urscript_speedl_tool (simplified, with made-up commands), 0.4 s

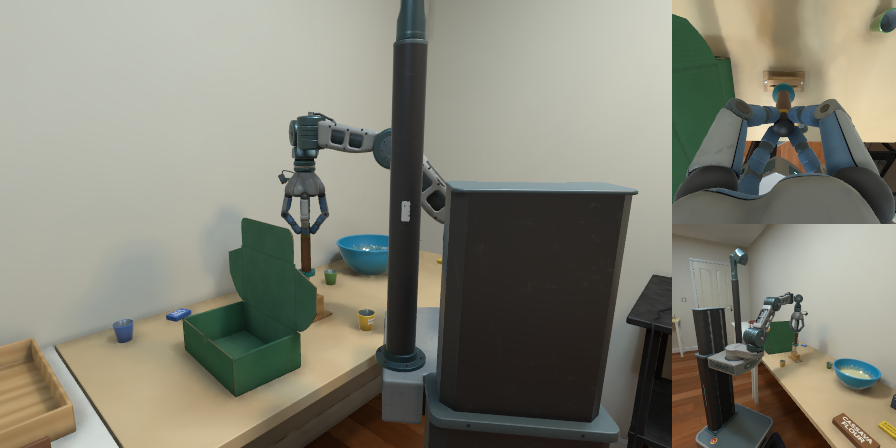R -85 234 1093, 0 100 0, 100 0 3, 20, tips 0 -20 156, 20 0 157, 0 19 156, -19 0 157. Base. Camera 504, 0 20 98, 100 0 0

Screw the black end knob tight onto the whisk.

speedl(in_tool([0.000, 0.002, 0.000, 0.00, 0.00, -0.10]), a=5)
rq_move(247)
set_thumb([0.000, 0.000, 0.000])
set_index([0.000, 0.000, 0.000])
set_middle([0.000, 0.000, 0.000])
set_ring([0.000, 0.000, 0.000])
set_base([0.000, 0.000, 0.000])
